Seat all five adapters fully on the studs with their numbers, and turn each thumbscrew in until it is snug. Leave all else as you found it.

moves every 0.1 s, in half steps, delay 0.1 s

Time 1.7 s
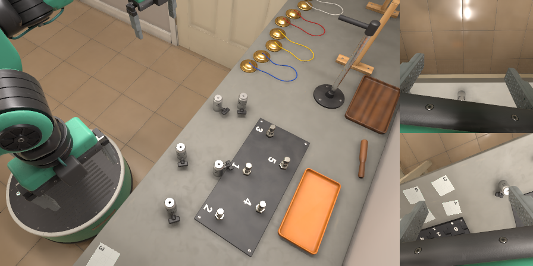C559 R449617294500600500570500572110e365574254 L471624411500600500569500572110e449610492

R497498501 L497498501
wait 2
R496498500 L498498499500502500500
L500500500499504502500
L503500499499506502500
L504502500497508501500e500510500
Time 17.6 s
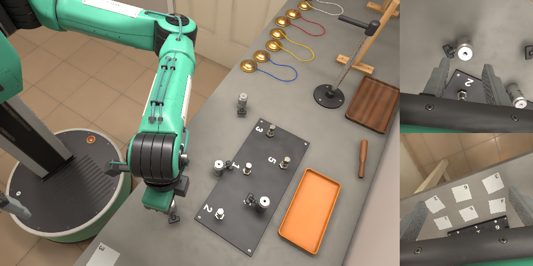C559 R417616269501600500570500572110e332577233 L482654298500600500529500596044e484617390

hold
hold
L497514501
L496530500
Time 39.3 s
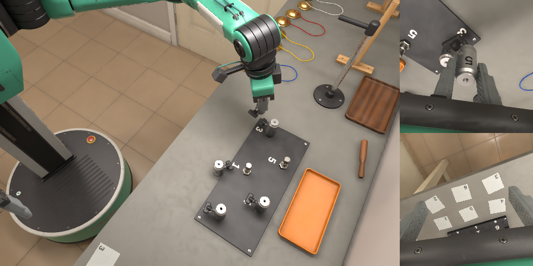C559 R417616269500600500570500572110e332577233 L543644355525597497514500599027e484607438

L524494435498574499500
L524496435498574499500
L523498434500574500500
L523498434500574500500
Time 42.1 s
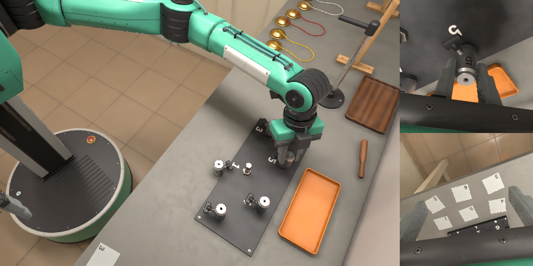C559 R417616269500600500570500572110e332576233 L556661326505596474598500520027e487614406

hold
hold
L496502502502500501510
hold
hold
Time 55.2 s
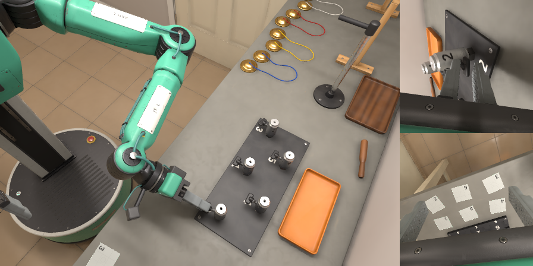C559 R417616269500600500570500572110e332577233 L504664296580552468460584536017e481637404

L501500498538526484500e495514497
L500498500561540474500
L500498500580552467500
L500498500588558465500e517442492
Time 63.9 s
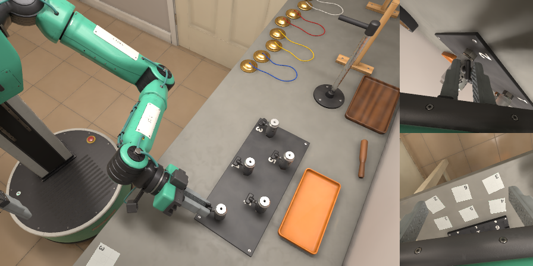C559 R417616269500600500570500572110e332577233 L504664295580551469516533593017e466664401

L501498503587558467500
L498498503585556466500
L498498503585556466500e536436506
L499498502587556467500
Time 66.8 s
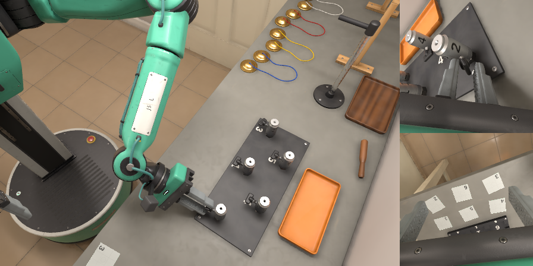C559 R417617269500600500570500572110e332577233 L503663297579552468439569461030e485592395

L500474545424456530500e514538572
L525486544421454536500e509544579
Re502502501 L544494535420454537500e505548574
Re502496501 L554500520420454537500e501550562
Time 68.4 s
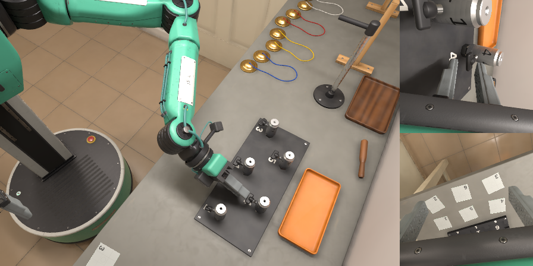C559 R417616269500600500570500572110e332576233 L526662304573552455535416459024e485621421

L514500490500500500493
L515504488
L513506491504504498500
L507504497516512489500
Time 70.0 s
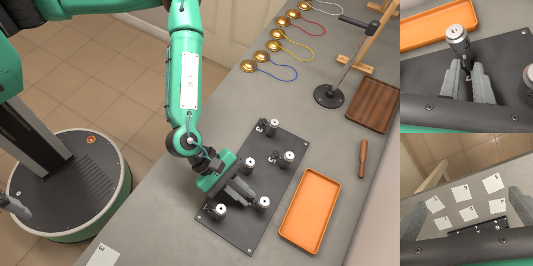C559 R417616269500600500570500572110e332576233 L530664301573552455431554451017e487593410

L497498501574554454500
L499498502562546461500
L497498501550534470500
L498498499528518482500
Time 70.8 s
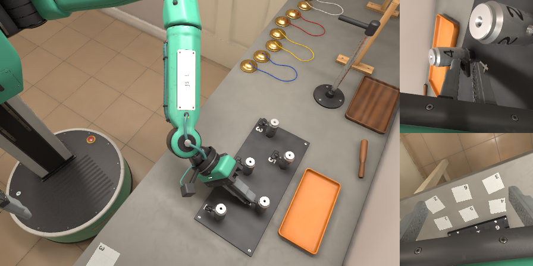C559 R417616269500600500570500572110e332576233 L530664301573551454453586521017e485586405

L486490508460470527500
L485488509442458537500
L487488509430450544500
L491492506426446546500
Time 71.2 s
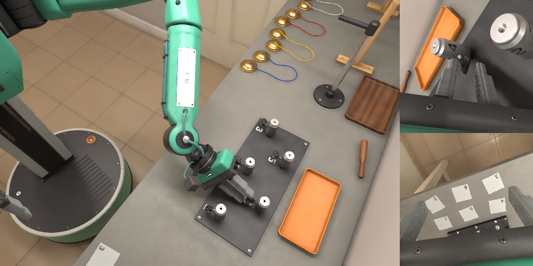C559 R417616269500600500570500572110e332576233 L528662303572552455435573479024e487594413

L496496502424444547500
L498498499424446547500
L498498499425446545500
L497498501425446545500
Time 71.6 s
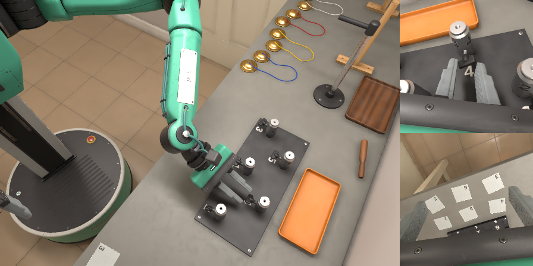C559 R417616269500600500570500572110e332576233 L527662303572552455439517423024e487606417

L497498501424446547500
L497496501424446547500e496544507
L498496499425444545500
L498496499426446546500
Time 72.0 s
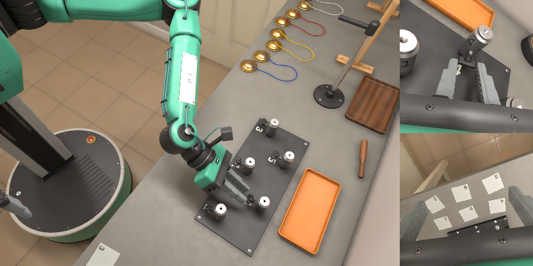C559 R417616269500600500570500572110e332576233 L528662303573552455481451415024e486617420

L497498501425446548500e493542503
L497498501424446547500
L497498501425446545500
L497498501438454539500
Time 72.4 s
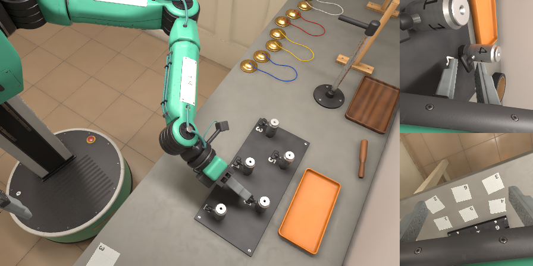C559 R417616269500600500570500572110e332576233 L527662303572552455535416459024e484627421

L498496499453466530500
L498496499474482515500
L497498501491494504500
hold
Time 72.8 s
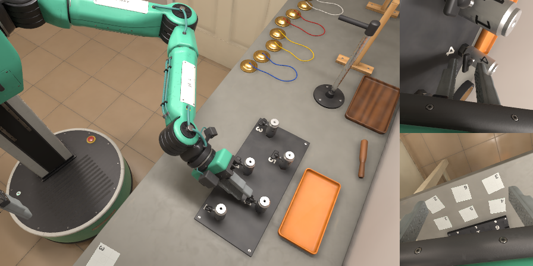C559 R417616269500600500570500572110e332576233 L528662303573552455556417494024e483631421

hold
L502502497
L508506491501500498493
L510508492e502496485
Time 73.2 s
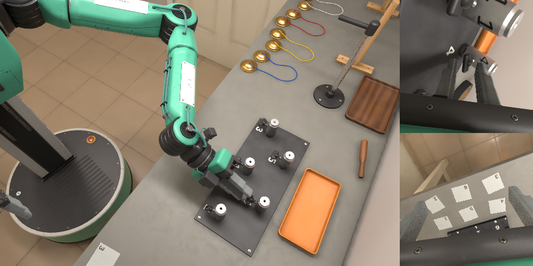C559 R417616269500600500570500572110e332576233 L528663302573552455556417495023e483631420

L509506494503502499500e503494488
L505502496518512490500
L499500497535526477500
L498500499557542465500
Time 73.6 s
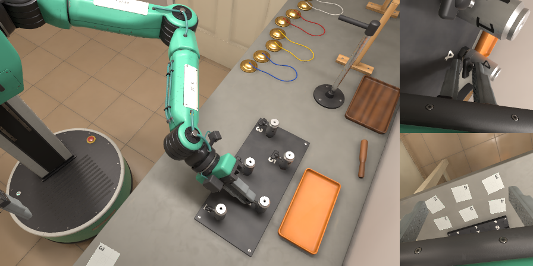C559 R417616269500600500570500572110e332576233 L530664301573552455550415483017e484628419

L500500500575554455500
L500500500581558449500e510450488
L499500502582560448497
L499500502581560449500
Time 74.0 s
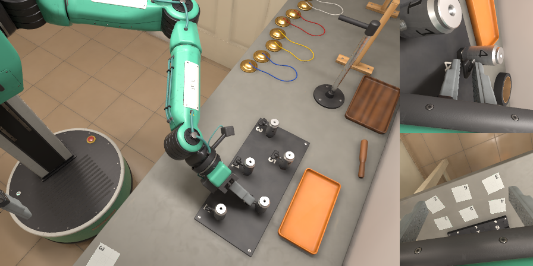C559 R417616269500600500570500572110e332576233 L530664301573551455502433426017e486618418

L499500502581558449500
L499498502581558449500e506444480
L499496502582558448500
L497494501582558448500
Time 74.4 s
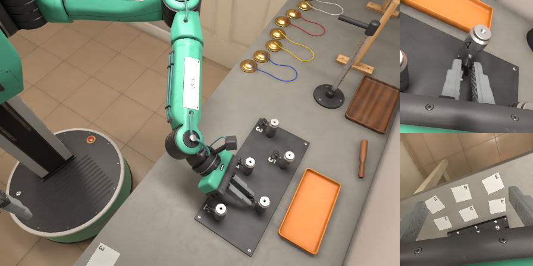C559 R417616269500600500570500572110e332576233 L531664301573552455448497414015e487606415

L497496501583558451503
L497498501583560451500
L497498501580558451500
L497498501567548457497e494448468
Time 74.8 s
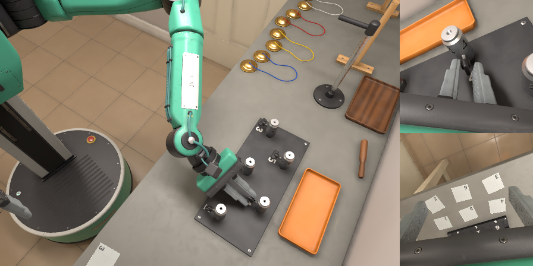C559 R417616269500600500570500572110e332576233 L531664301573552455432564464018e487595410

L498498499551538468500
L498498499529520483500
L497502501510506495500
hold
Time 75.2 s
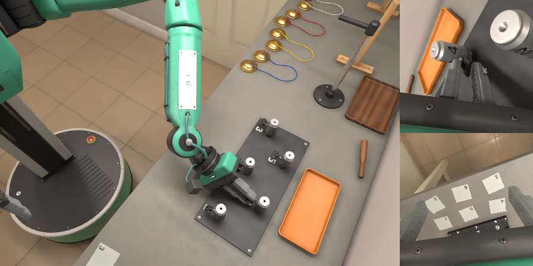C559 R417616269500600500570500572110e332576233 L531664301573551455444583503016e486588407

hold
hold
hold
L491496504478484517508
L486492508455466531500
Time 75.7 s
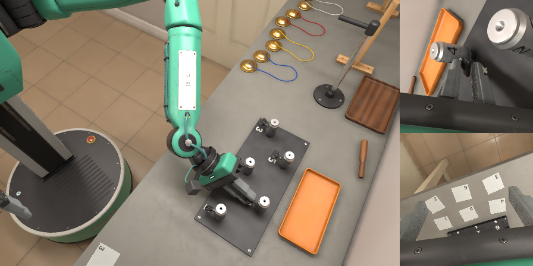C559 R417616269500600500570500572110e332576233 L530664301573552455440580495019e486589408

L485490509435454540500
L486488508423444548500
L491492506418440552500
L496496502417440549500
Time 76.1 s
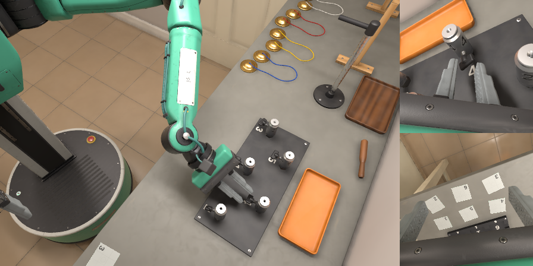C559 R417616269500600500570500572110e332576233 L528662303572552455433535434024e487601415

Re503504499 L498498499417440549500e500554512
L498498499417440549500
L499496502416440551500
L497498501416440551500
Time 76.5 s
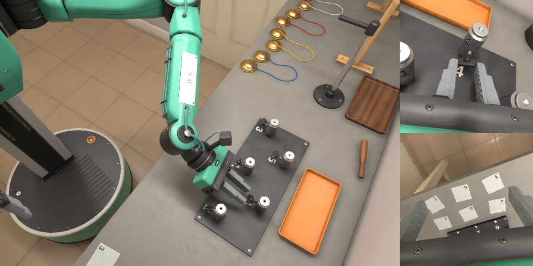C559 R417616269500600500570500572110e332576233 L528662303572552455472462412024e487613419

L497498501417440549500e494548506
L498498499417440549500
L498496499417440549500
L497496501420444549500
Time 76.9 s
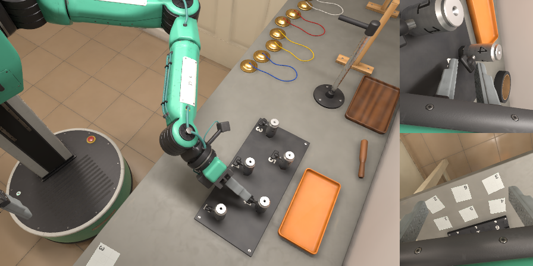C559 R417616269500600500570500572110e332576233 L528662303573552455531417454024e485624421

L497496501431452542500e492536502
L497498501447462533500
L497498498471478517500
L498498499491494506500
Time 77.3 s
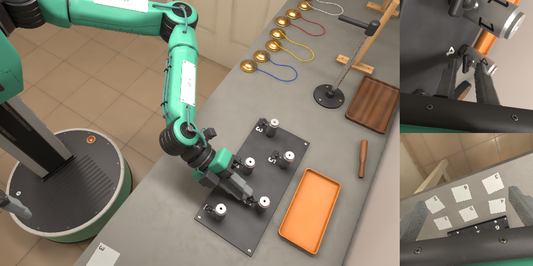C559 R417616269500600500570500572110e332577233 L528662303573552455558419501024e483630421

hold
hold
L502500497
L507504493501500498493
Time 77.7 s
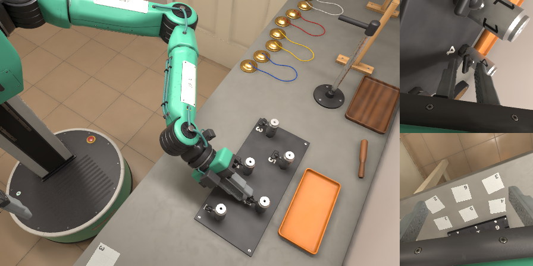C559 R417616269500600500570500572110e332577233 L528662303572552455559419501024e483630421

L508506491
L509506494502502497500
L505502496516512489500
L501500498535526477500
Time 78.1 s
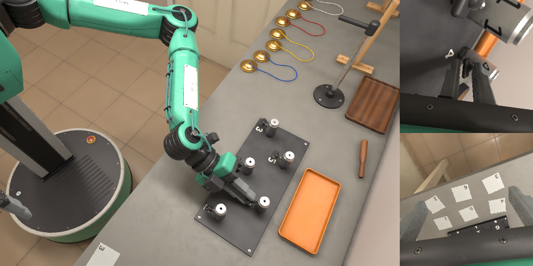C559 R417616269500600500570500572110e332577233 L530664301573552455555417494017e484630419

L498500499558542463500
L497500501575554455500e512450489
L500500500580558451500
L499500502581558449500
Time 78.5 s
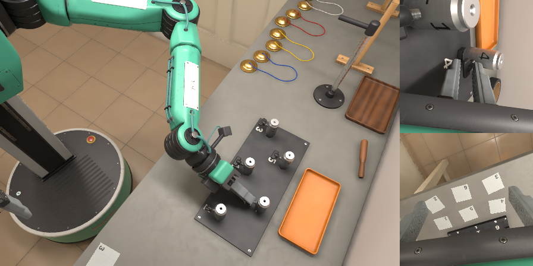C559 R417616269500600500570500572110e332576233 L530664301572552454515424437017e486620418

L499500502582558448500
L499500502582560448500e506450483
L499498502583558451500
L499496502583558451500
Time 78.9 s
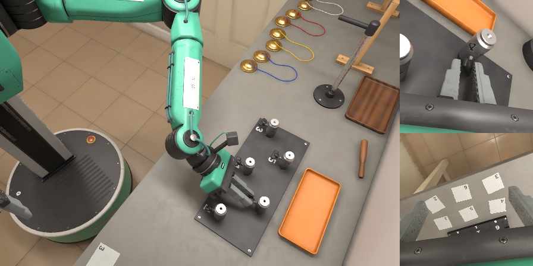C559 R417616269500600500570500572110e332576233 L531664301573552455458482411017e487609416

L497496501581560449500
Re502502501 L497496501581560449500e500444474
L497498501581558449500
L497496501580556451500
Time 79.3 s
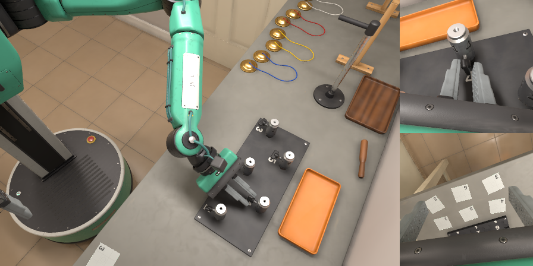C559 R417616269500600500570500572110e332576233 L531664301573552455432559457017e487597411

L497498501569550458500
L498498499552538469500
L500500500529520483500
L498500499
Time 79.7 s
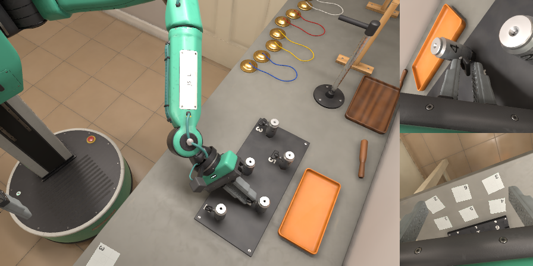C559 R417616269500600500570500572110e332576233 L531664301573552455440580495017e486589407

hold
hold
L492494505480486513507
L486490508458470526500
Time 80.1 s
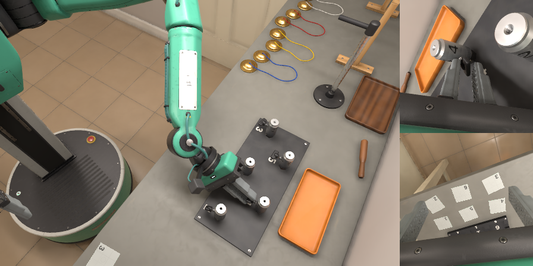C559 R417616269500600500570500572110e332576233 L530664301573552455438577489018e486590408

L485490509440458536500e505538522
L486490508428450543500
L491492504425446548500
L496496502425446548500
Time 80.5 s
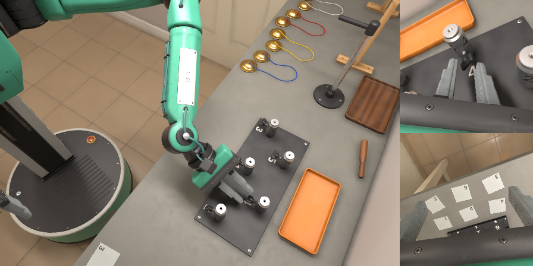C559 R417616269500600500570500572110e332576233 L528662303572552455433535434024e487599415

L499496502425444545500
L498498499425446545500
L498498499424446547500e497546508
L497496501424446547500
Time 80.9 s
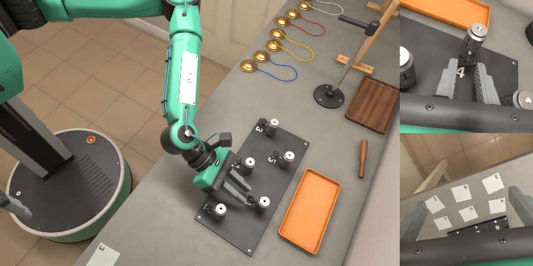C559 R417616269500600500570500572110e332576233 L528662303572552455467468411024e487611419

L497496501424446547500
L497498501424446547500
L498498499426444546500e494542499
L497498501426444546500
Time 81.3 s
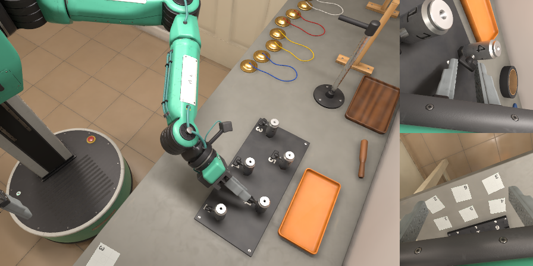C559 R417616269500600500570500572110e332576233 L528662303573552455522421443024e486620420

L497496501424446547500
L497498501425448545500
L498498499438454539500e492536495
L497498498453466530500
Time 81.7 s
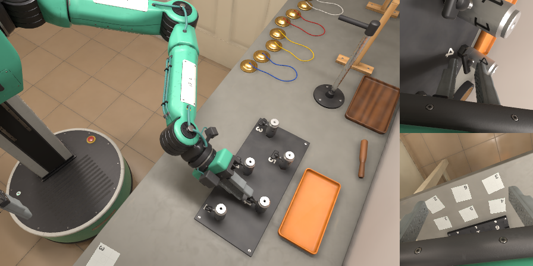C559 R417616270500600500570500572110e332576233 L528662303572552455561421505024e483630421

L497496501474482515500
L497498501491494504500
hold
hold
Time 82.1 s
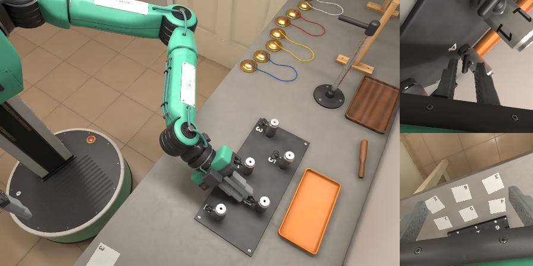C559 R417616269500600500570500572110e332576233 L528662303573552455565427520024e483632421

L502500497
L507504493500500500493
L508506491
L510506492504502498500
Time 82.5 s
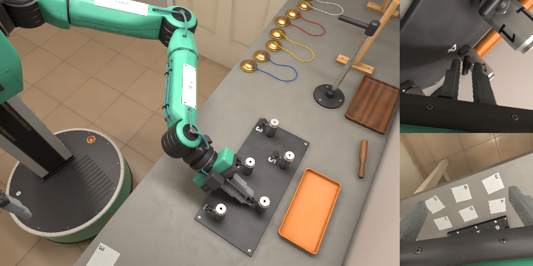C559 R417616269500600500570500572110e332576233 L530663301573552455565427520017e483633420

L505502496518512490500
L501498498534524479500
L500498500552538466500
L497500501567550457500e511456493
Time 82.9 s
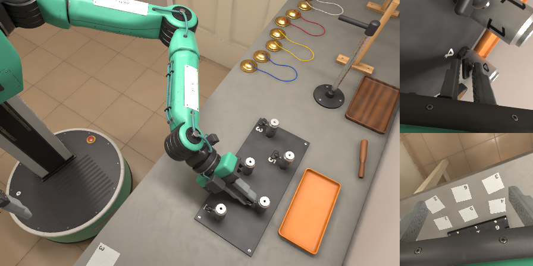C559 R417616269500600500570500572110e332576233 L531664301573552455553416489017e484629419

L498500499576554453500
L500500500576554453500
L497500501576556453500
L499500502576554453500e507452488
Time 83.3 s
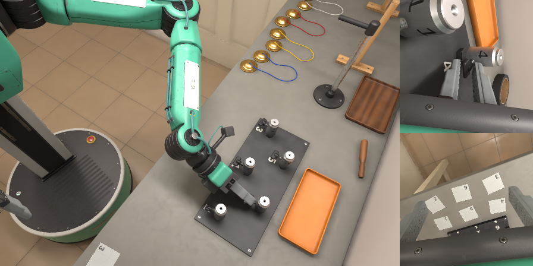C559 R417616269500600500570500572110e332576233 L531664301573552455505430429017e486618418

L499500502576554453500
L497498501576554453500
L497498501576554453500
Re503504499 L497498501576556453500e502450478
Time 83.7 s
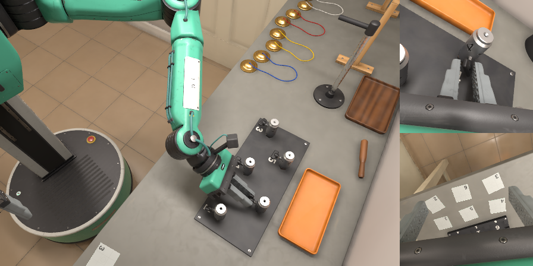C559 R417616269500600500570500572110e332576233 L531664301573552455454488412017e487608415

L497498501576556453500
L499496502575554452500
L499496502575554452500e496444472
L497496501573552456500e496458472
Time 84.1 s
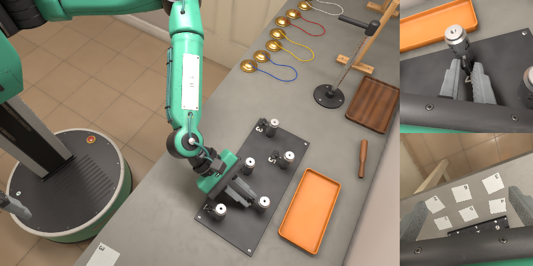C559 R417616269500600500570500572110e332576233 L531664301573552455431553450018e487596410

L498498499555540466500e498484485
L498498499534524479500
L499498502518512490500
hold
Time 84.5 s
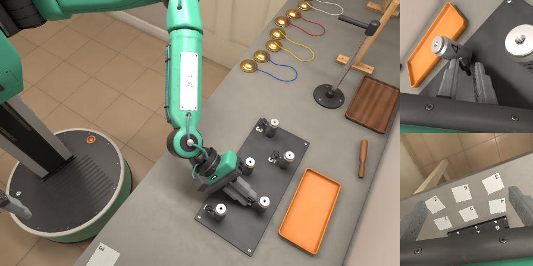C559 R417616269500600500570500572110e332577233 L531664301573552455436575484020e486592408

L500498500
hold
L497498501497498501510
L491496504481486512504
L485496509459470524500
